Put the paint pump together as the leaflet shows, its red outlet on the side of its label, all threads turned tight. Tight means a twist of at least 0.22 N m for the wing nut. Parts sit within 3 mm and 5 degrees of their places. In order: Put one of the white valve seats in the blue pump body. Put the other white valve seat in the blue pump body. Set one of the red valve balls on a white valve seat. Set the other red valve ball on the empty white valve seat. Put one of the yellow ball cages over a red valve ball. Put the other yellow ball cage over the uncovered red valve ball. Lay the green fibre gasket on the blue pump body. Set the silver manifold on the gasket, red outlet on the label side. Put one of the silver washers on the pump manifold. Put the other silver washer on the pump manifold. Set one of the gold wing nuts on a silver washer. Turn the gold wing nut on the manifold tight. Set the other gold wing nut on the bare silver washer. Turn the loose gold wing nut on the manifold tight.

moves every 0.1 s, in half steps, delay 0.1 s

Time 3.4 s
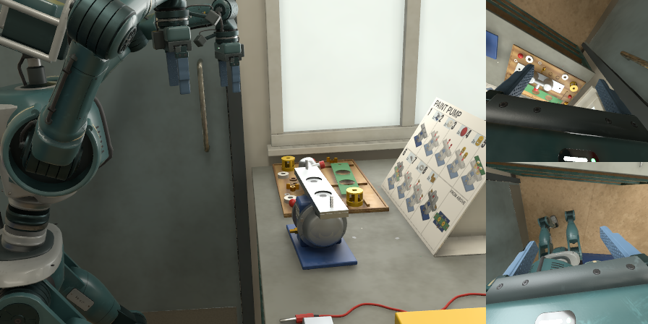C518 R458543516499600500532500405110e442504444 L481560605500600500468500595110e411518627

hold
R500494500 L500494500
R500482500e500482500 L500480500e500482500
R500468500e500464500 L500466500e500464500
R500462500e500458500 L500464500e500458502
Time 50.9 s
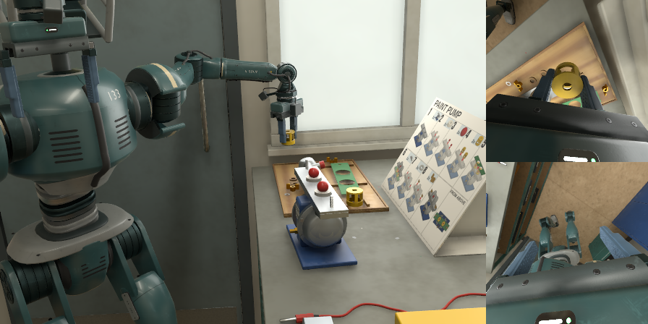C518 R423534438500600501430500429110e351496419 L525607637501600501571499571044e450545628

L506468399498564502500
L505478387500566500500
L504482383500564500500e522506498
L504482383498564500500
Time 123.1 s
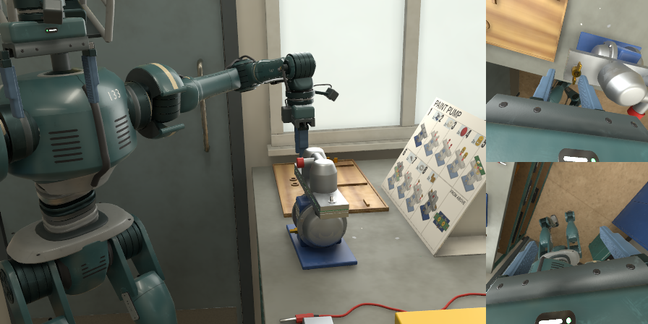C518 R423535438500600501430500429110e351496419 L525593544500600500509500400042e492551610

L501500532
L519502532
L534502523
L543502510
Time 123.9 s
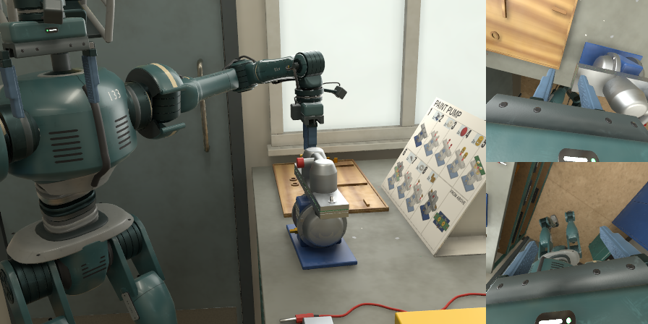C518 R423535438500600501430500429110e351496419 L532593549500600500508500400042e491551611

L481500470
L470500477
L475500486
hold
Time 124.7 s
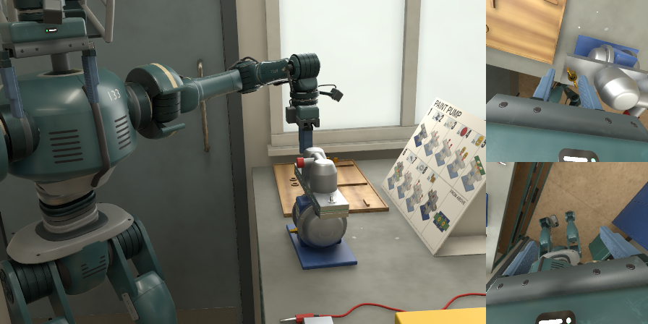C518 R423535437500600501430500429110e351496419 L528593543500600500508500400042e494552608

L468500519
L483500528
L503502532
L519502532
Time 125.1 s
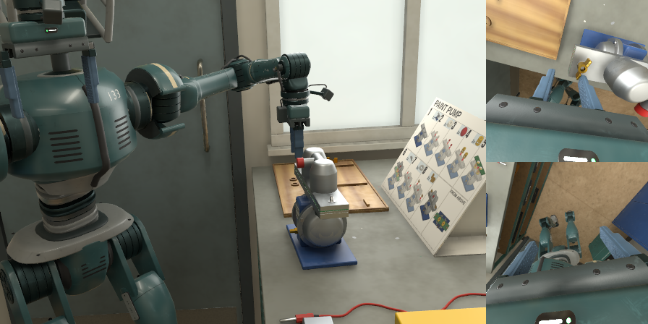C518 R423535437500600501430500429110e351496419 L523593546500600499508499400043e489550613

L533502525
L541500512
L544500494
L536500478
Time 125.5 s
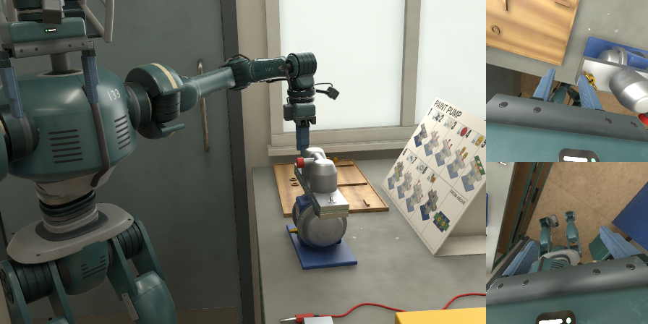C518 R423535438500600501430500429110e351496419 L528593551500600500508500400042e488550613

L517502470
L499500468
L481500468
L467500475
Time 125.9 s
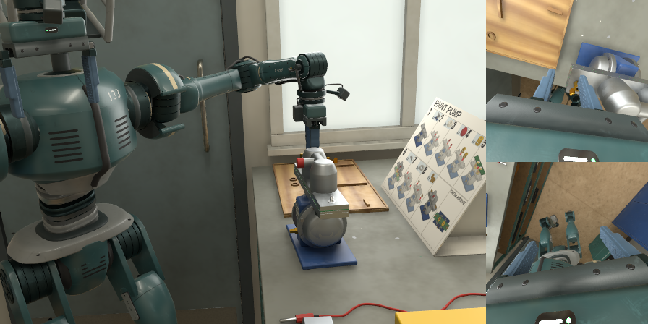C518 R423534438500600501430500429110e351496419 L532593546500600500508500400042e493551609

L459500490
L454500505
L466500520
L483500528
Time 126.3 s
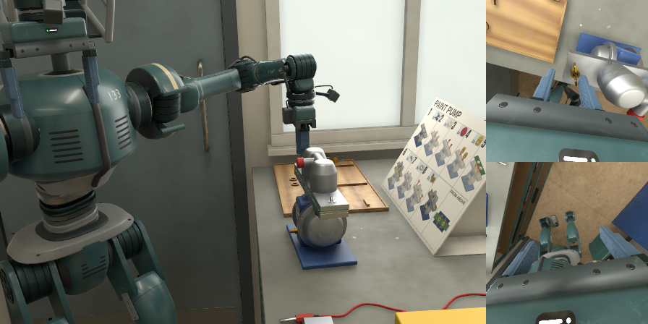C518 R423535437500600501430500429110e351496419 L525593544501600500509500400042e492551610

L501502532e478500518
L517502532
L535500525
L541500510
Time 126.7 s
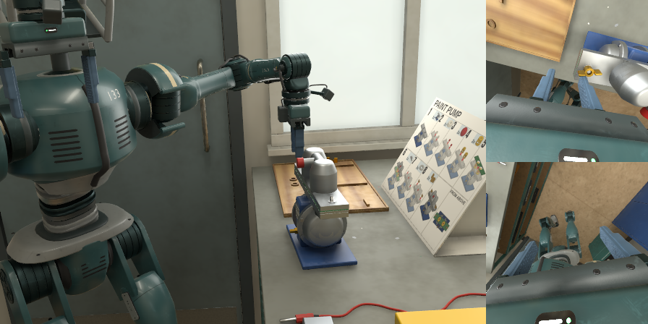C518 R423535437500600501430500429110e351496419 L524593549500600499508499400042e487550614

L542500494
L534502480
L517502470
L499500466
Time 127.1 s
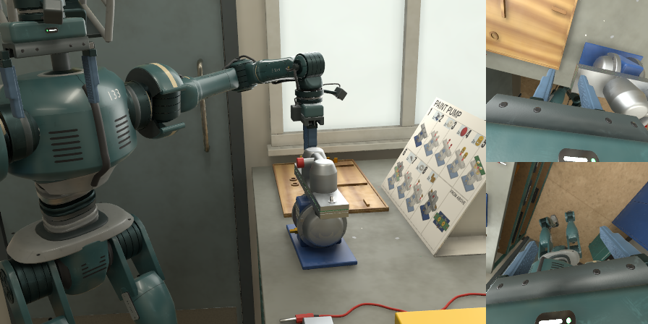C518 R423535438500600501430500429110e351496419 L532593549500600500508500400042e491551611

L481500468
L467500475
L457500492
L454500507
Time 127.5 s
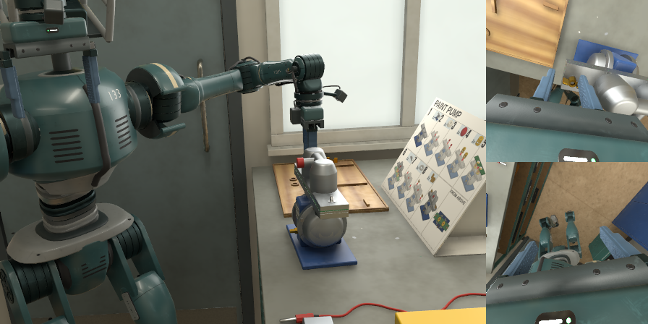C518 R423535437500600501430500429110e351496419 L530594543500600500509500400042e494552608

L466500520
L481500530
L501500534
L518500534
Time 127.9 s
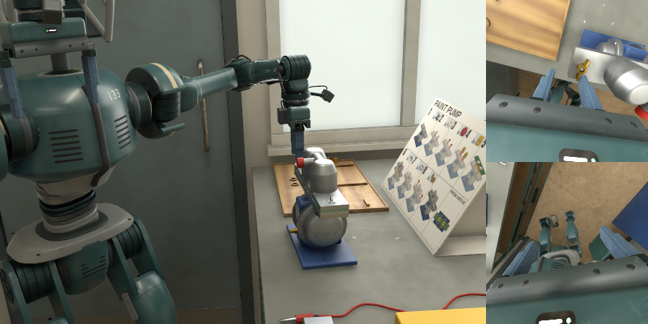C518 R423535437500600501430500429110e351496419 L523594546501600499508499400043e489550613

L532500523
L541502510
L542502494
L534500480
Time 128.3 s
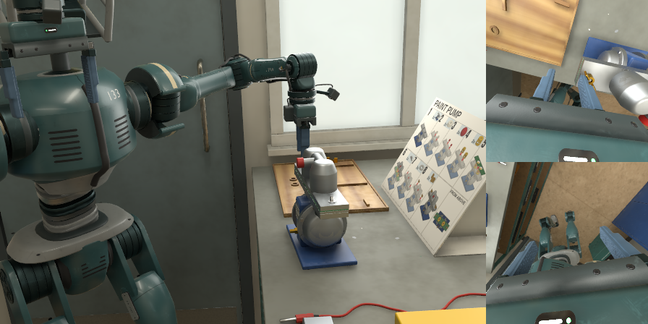C518 R423535438500600501430500429110e351496419 L528594551500600500508500400042e488550613

L517500470
L499500466
L481500470
L470502477500496500500
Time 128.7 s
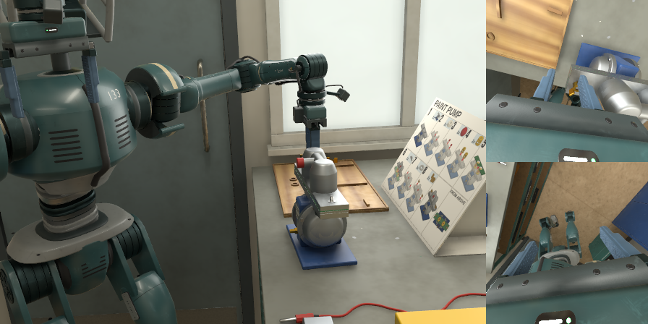C518 R423534438500600501430500429110e351496419 L532594546500600500508500400042e493551609

L474506481500484500500
L486510481498470500500
L497510486498462500500
L501508492500464502500
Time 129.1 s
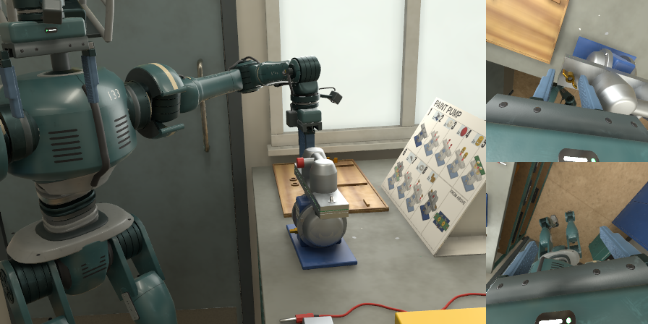C518 R423535437500600501430500429110e351496419 L528595541501600500520500402042e495551608

L500504496500478500500
L500500500500492500500
hold
L500500500500500500467
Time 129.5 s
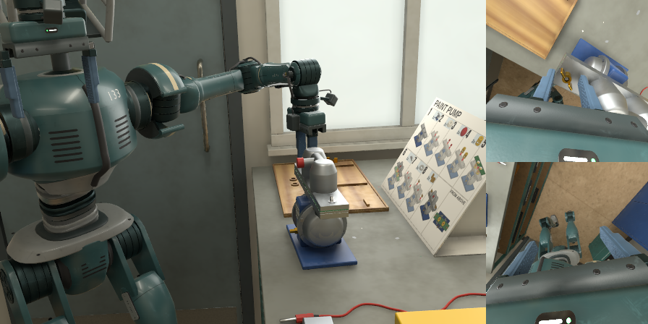C518 R423535437500600501430500429110e351496419 L528596540500600500537500407042e495552607

hold
L500500500
hold
hold
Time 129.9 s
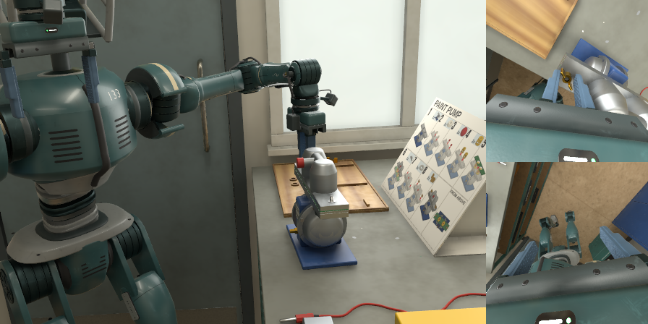C518 R423535437500600501430500429110e351496419 L528596540500600500537500407021e495552607

hold
hold
hold
L500500500500540500500
L500500500500580500500
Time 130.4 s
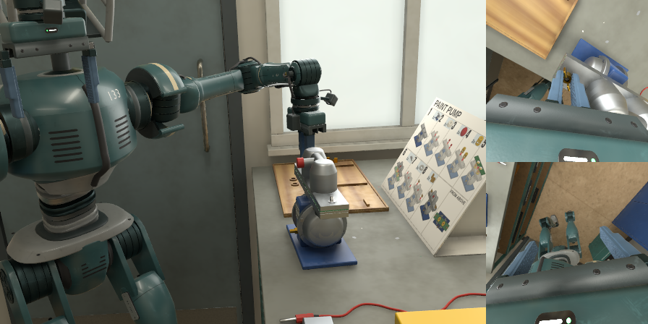C518 R423535437500600501430500429110e351496419 L528596540500600500537500407014e495552607

L500500500500596500500
L500500500500596500500
L500500500500596498500
L500500500500590498500
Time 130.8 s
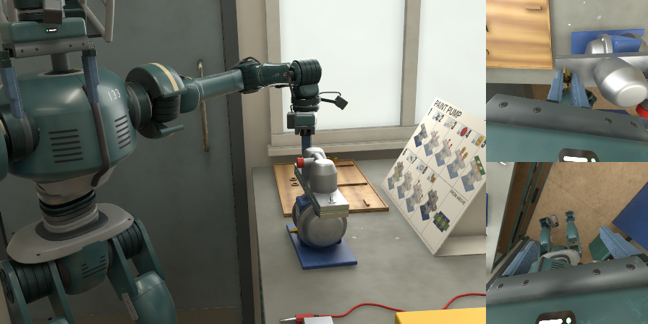C518 R423535437500600501430500429110e351496419 L528596540500600500474500404014e495551607

L500500500500558500500
L500500500500522500500
hold
hold
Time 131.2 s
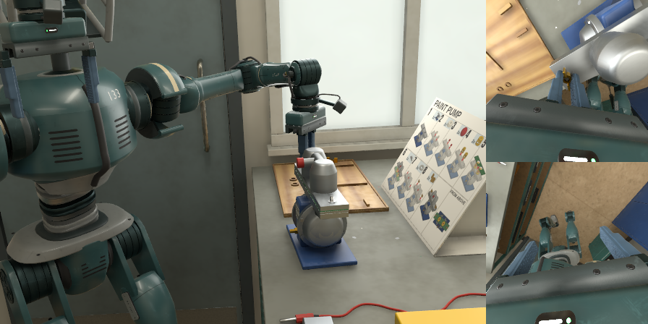C518 R423535437500600501430500429110e351496419 L528596540500600500437500422015e495551607

L500500500500530500500
L500500500500552500500
L500500500500540500500
L500500500500518500500
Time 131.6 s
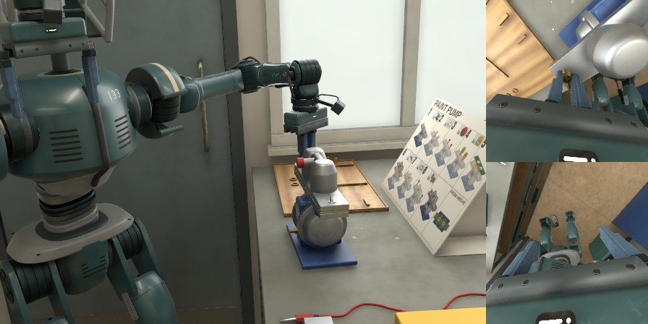C518 R423535437500600501430500429110e351496419 L528596540500600500424500435015e495551607

hold
hold
L500500500500504500515
hold
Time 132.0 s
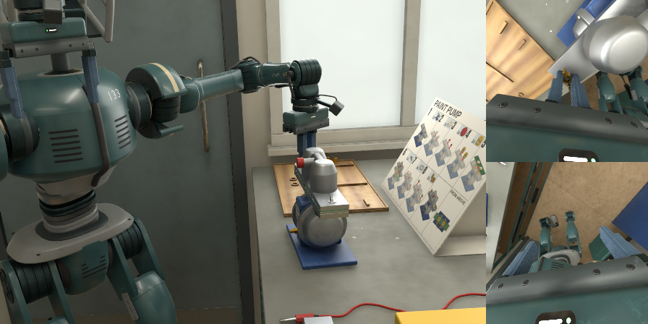C518 R423535437500600501430500429110e351496419 L528596540500600500420500440015e495551607

hold
hold
L500496500
L500480500
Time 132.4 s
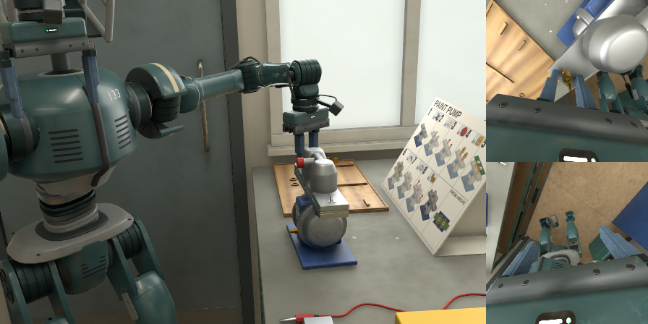C518 R423535438500600501430500429110e351496419 L528596540500600500419500441030e495551607

L500462500
L500446500
L500436500
L500440500
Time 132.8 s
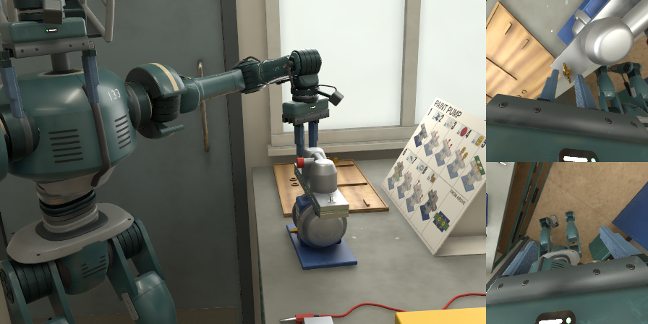C518 R423535438500600501430500429110e351496419 L528589540500600500419500441030e496551606

L500452500
L500474500
hold
hold
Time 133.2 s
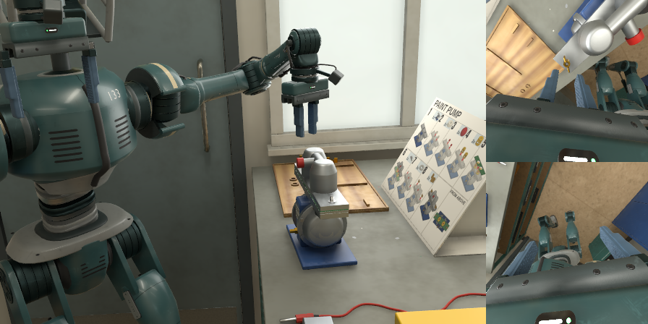C518 R423535437500600501430500429110e351496419 L528578540500600500419500441030e499552604

hold
B500502499
B502507495
B504515490
B507522485
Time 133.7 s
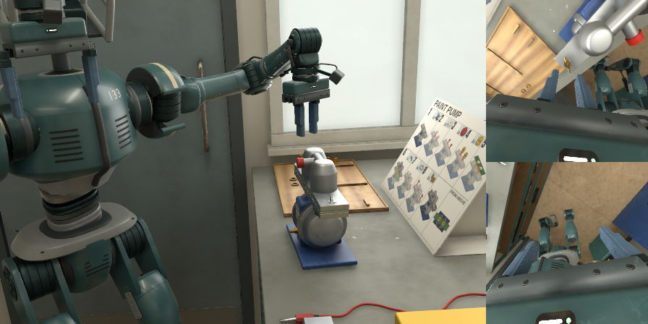C518 R423535438500600501429501429110e352496420 L529578540500600500419500442030e500552604

B508527481
B509531478
B509532477
B509531478
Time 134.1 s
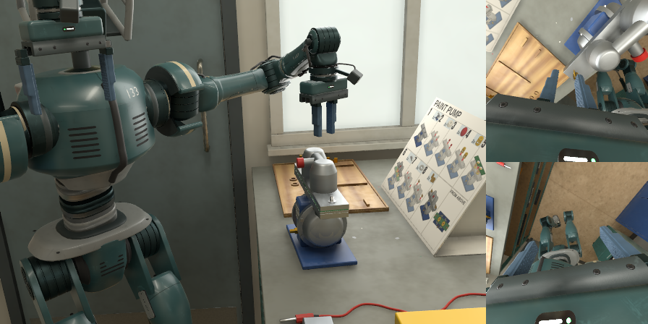C518 R429535442500600501426500433110e357496428 L541578538500600500416500446030e515552603

B509528480
B507524483
B505517488
B503509493
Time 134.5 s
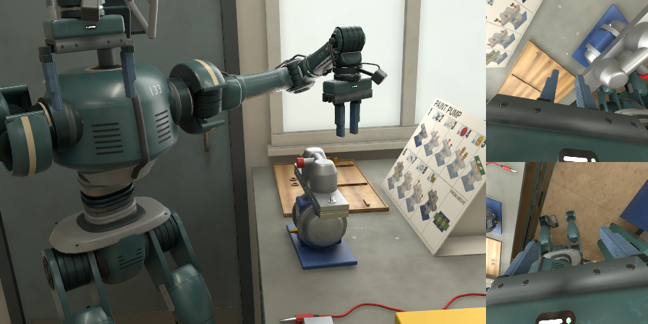C518 R436535446500600501422500438110e363496436 L553579535500600500413500451030e531552601

hold
hold
hold
hold
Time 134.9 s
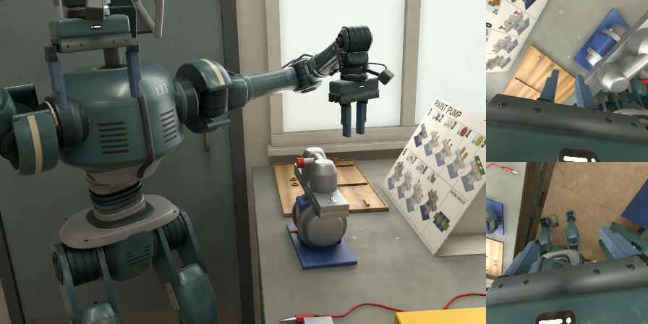C518 R437535446500600501421500439110e364496438 L555578534500600500412500452030e534552601

hold
hold
hold
L500508524500478500500
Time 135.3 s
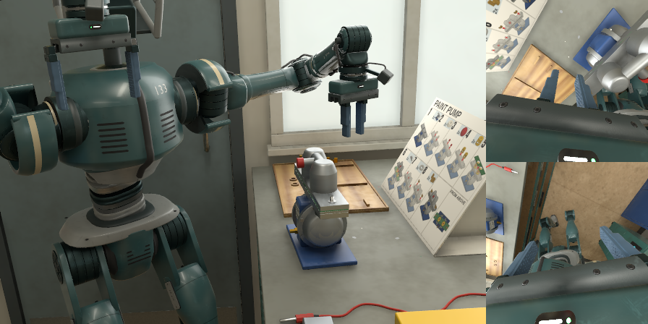C518 R437535446500600501421500439110e364496438 L555578534500600500412500452030e534552601

L503518548500456500500
L504524562500444500500
L505526568500438500500
L503528570500434500500
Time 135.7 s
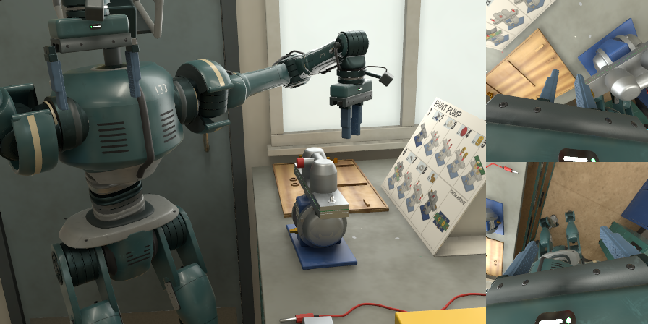C518 R437535446500600501421500439110e364496438 L556583544500600500432500426030e528550609

L503526570500434500500
L503526570500434500500e444486542
L505526570500436500500e445490538
L505528570500436500500e447486531
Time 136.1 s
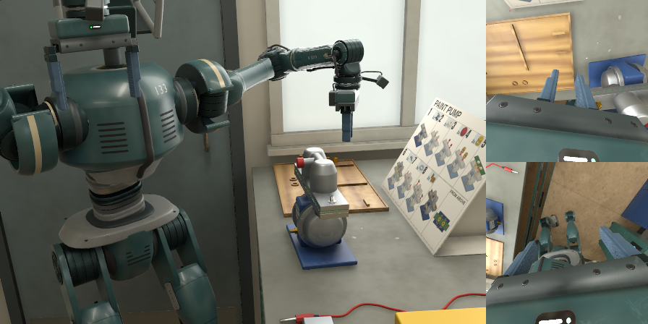C518 R437535446500600501421500439110e364496438 L557588560500600500476500403030e515545620

L505528570500434500500e448484527
L503526570500434500500e452488523
L503526570500436500500e454490521
L505528570500436500500e456492519
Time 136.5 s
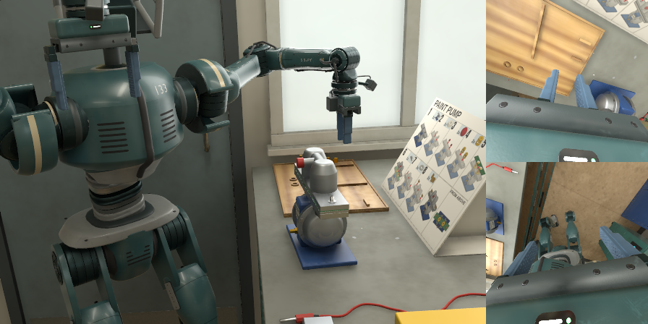C518 R437534446500600501421500439110e364496438 L557594575500600500525500403030e504542626

L505528570500436500500e461492514
L503526570500436500500e463492512
L503526570500434500500e469494509
L503526570502434502500e477496506
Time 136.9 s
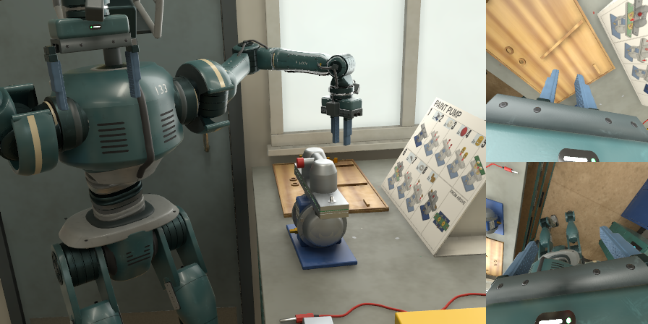C518 R437535446500600501421500439110e364496438 L558600590500600499568499426030e495541629

L505526570502436502500e479496506
L505528570500436500500e479500506
L505528568500436500500
L503526570500434500500
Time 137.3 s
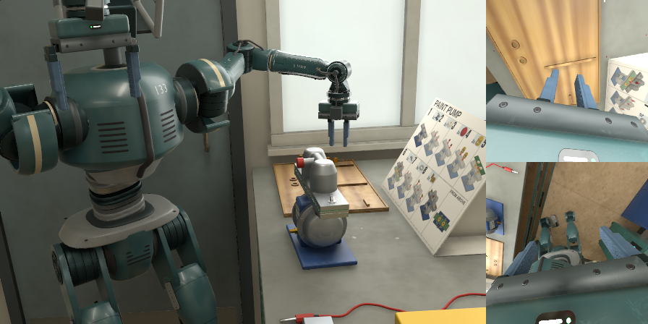C518 R437535446500600501421500439110e364496438 L559606606500600500595500467030e490540631

L503526570500434500500
L505528570502436500500e492506503
L505528570502436500500e496510502
L505526570500436500500e500510502
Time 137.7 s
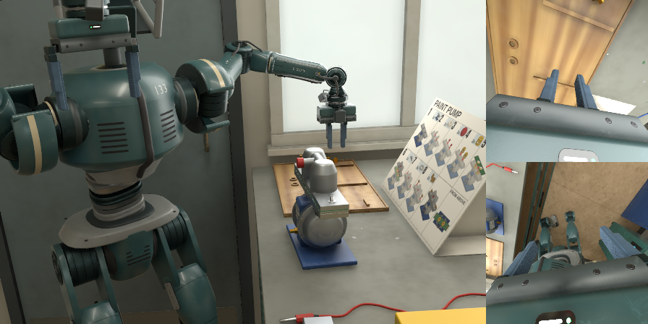C518 R437535446500600501421500439110e364496438 L560612619500600500599500510030e488540631

L503526570500436500500e504510502
L503528568500434500500e506508499
L505528568500434500500e512514499
L505526570502436500500e514516499
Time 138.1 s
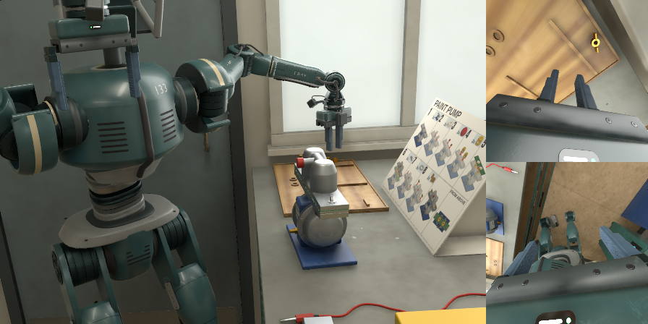C518 R437535446500600501421500439110e364496438 L561618636500600499579501561030e488542631

L505526568502438500500e518518498
L502524562500442500500
L503520552500450500500
L501512532502470500500
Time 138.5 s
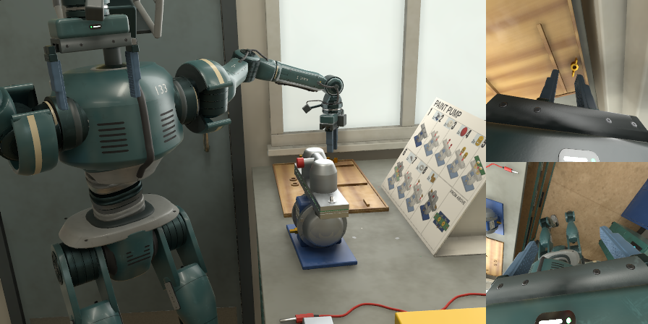C518 R437535446500600501421500439110e364496438 L562624650500600499544501590030e492546631

hold
hold
L500500500500500500500
hold
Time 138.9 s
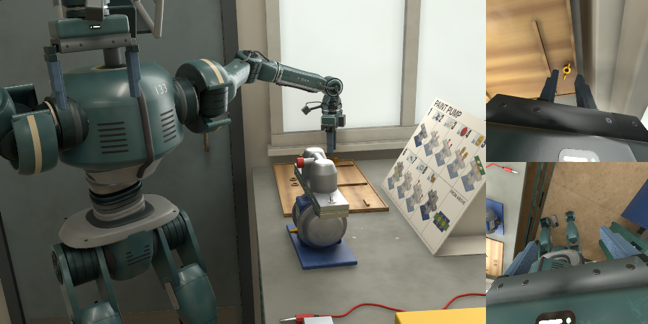C518 R437535446500600501421500439110e364496438 L562625653500600500536500593030e494547631

hold
L504520498500508500500
L506542495500516500500
L504546498
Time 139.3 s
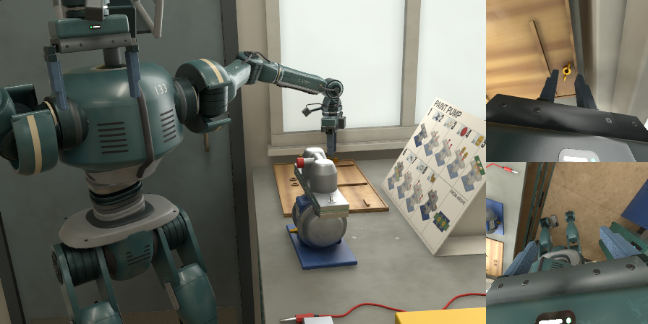C518 R437535446500600501421500439110e364496438 L562628653500600500539500592030e494548630

L502536500
L500520500
hold
hold
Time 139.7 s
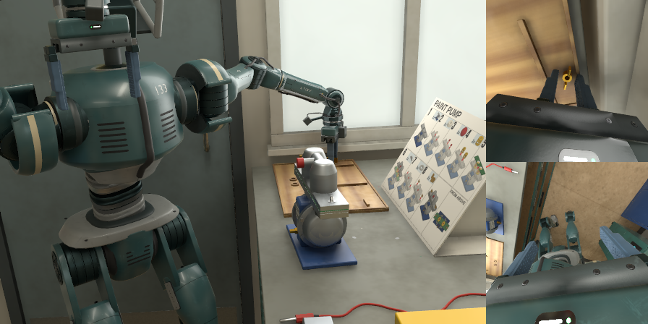C518 R437535446500600501421500439110e364496438 L562634652500600500542500591030e496552630

L500500500500500500479
hold
hold
hold
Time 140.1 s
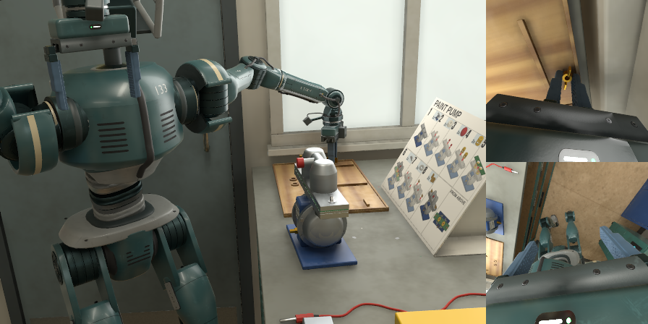C518 R437535446500600501421500439110e364496438 L562634652500600500542500591016e496552630

hold
hold
L499478492500504500500
L496456480500510500500e480478506
L491448449500524500500e469466507
